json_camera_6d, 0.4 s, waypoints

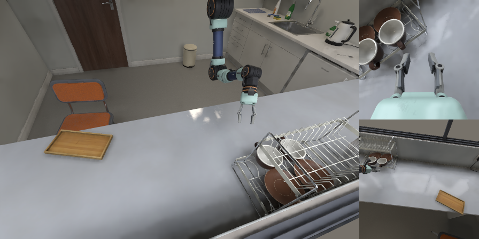R 320 6 770, -12 99 -3, -96 -11 26, 45. Base. Camera 710, 4 -68 -73
{"arm": {"position": [0.320, 0.006, 0.770], "rotation": [-0.252, -0.055, -0.966, -0.960, -0.109, 0.257], "gripper": 0.045}, "base": [0.000, 0.000, 0.000]}

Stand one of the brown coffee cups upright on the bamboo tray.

{"arm": {"position": [0.320, 0.007, 0.771], "rotation": [-0.252, -0.055, -0.966, -0.960, -0.109, 0.257], "gripper": 0.045}, "base": [0.024, 0.003, 0.000]}
